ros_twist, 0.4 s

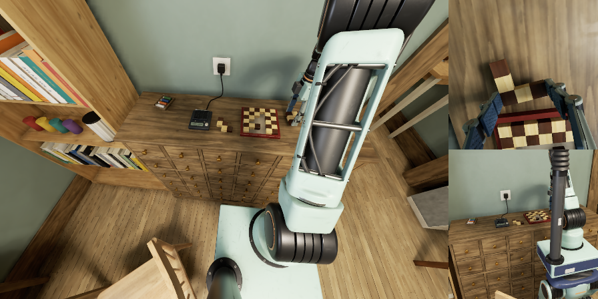R 529 -124 48, 0 0 -100, -99 -14 0, 76. Base. Head 6 57. Camera -11 142 547, 54 5 -84, 10 -100 0

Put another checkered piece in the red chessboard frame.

twist: {linear: {x: -0.032, y: 0.072, z: 0.046}, angular: {x: 0.01, y: 0.01, z: 1.61}}
gripper: {position: 0.066}
cmd_vel: {linear: {x: 0.000, y: 0.000}, angular: {z: 0.000}}
head: {pan: 0.00, tilt: 0.00}
